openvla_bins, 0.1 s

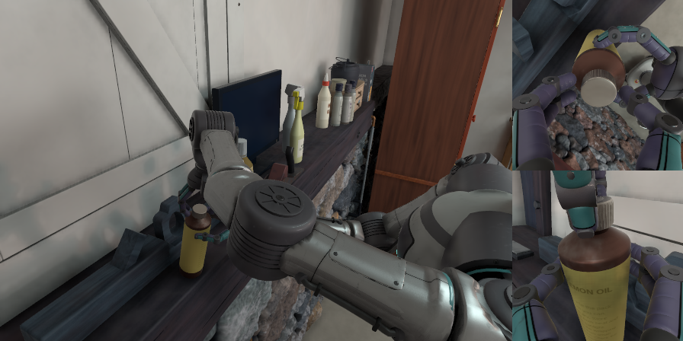R -110 105 660, -97 -3 -23, -17 -60 78, 43, tips 0 -28 96, 8 26 97, -8 26 97. L -105 73 633, -21 79 57, 96 7 26, 33, tips 0 23 95, 8 -22 96, -8 -22 96. Camera 509, 1 -91 -42

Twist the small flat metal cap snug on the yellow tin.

128 128 128 128 128 128 85 128 128 128 128 128 128 128 128 128 128 128 128 128 128 128 101 128 128 128 128 128 128 128 128 128
